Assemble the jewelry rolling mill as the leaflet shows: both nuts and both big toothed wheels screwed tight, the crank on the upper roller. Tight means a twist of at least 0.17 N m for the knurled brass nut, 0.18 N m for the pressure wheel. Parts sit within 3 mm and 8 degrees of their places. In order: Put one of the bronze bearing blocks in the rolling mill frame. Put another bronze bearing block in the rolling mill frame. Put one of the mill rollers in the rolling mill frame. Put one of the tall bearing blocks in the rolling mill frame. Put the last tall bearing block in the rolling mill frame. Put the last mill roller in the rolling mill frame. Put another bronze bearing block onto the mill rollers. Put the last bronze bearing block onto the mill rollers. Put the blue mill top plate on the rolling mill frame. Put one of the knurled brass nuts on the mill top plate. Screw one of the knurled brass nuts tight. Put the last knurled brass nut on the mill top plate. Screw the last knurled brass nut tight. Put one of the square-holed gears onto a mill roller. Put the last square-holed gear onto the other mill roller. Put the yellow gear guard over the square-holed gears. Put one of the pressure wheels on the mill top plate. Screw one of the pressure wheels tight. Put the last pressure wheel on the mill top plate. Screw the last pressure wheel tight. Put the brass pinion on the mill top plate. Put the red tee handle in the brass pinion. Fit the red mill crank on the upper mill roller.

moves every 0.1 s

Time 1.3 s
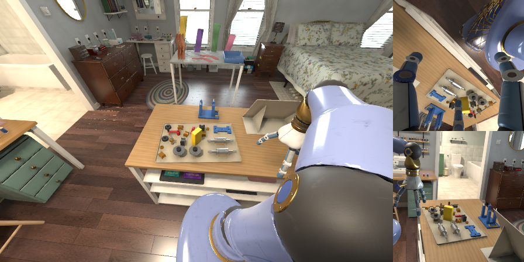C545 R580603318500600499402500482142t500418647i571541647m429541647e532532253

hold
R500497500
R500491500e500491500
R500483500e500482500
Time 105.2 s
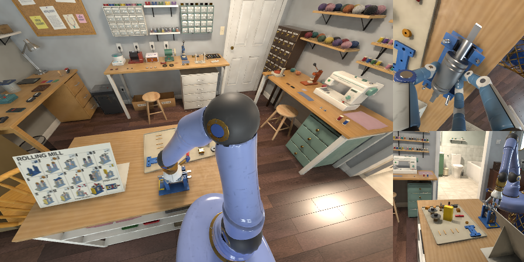C545 R474667324499599516520516403024t500454646i504505646m494505646e517538293

R501506500
R501506500
R500507499
R500506499
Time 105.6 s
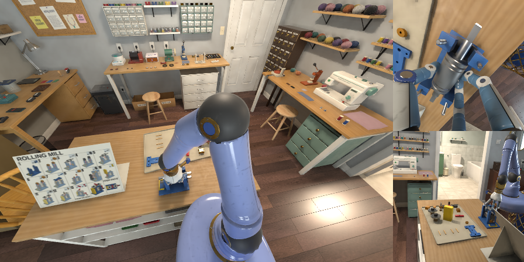C545 R474671324499599516520516403024t500454646i504505646m494505646e514540296

R500503499
hold
hold
R501501500500500500500t500501500i488491490m512492491
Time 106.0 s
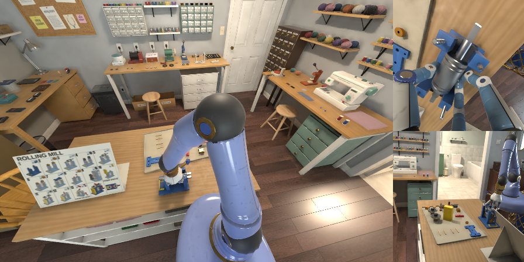C545 R474672324498599516520516403024t500454646i504505646m495505646e513540296

Rt500481499i507502500m493503500
Rt500477498
Rt500477497i508504501m493504501
Rt500498500i509504501m495503501
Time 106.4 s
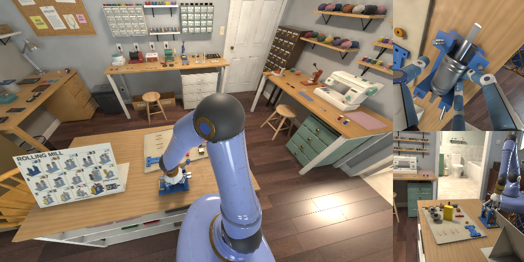C545 R474672324498599516520516403049t500430644i511507646m488507646e513540296

Rt500510502i505502501m498501501
Rt500513502i502501500
Rt500509501i499500500
hold
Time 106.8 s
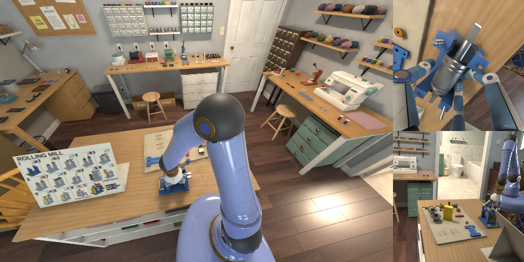C545 R474672324498599516520516403044t500442646i515508647m487508647e513540296

Ri499499500
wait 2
R500499499
R501497498
R501488498
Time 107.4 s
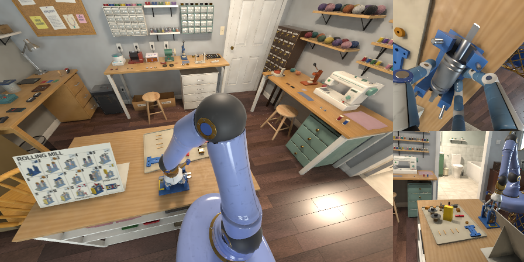C545 R475671323499599516520516403042t500444646i514508647m487508647e513540296

R501478500
R501467502500501500500
R503462506500504501500
R510468518499515502500
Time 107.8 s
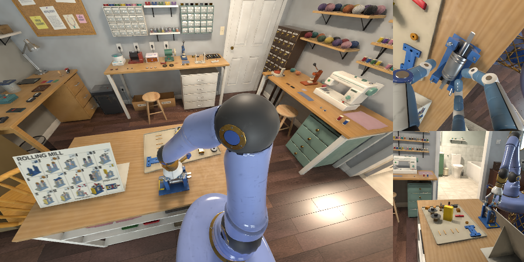C545 R475659325498599517517517403042t500444646i514507647m487508647e522535287

R516477530497527504500
R517488534497534505500
R517495532497537505500
R516499529498537504500
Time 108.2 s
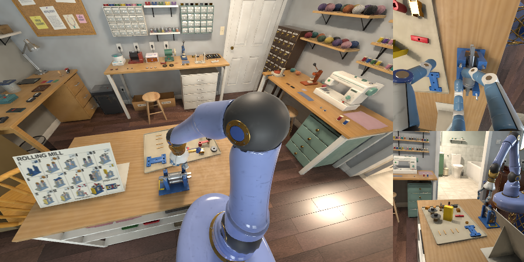C545 R483653339498599513464512408042t500444646i514507647m487508647e525535287

R515501527498536504500
R514502526498536504500
R513503524498536504500
R513504523498536504500
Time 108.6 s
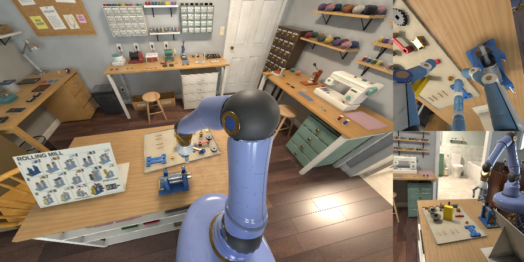C545 R488654349499599511425506435042t500444646i514507647m487508647e525537294

R513505523498537503500e495506513
R513505523498537503500e494507513
R511505522498536503500
R512506522498536502500
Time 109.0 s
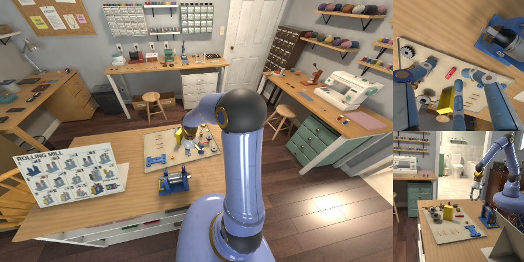C545 R493656358499600507401500485042t500444646i514507647m487508647e524540300

R512506522499536502500
R512507523499537502500
R512508523498537502500
R513509523498536502500
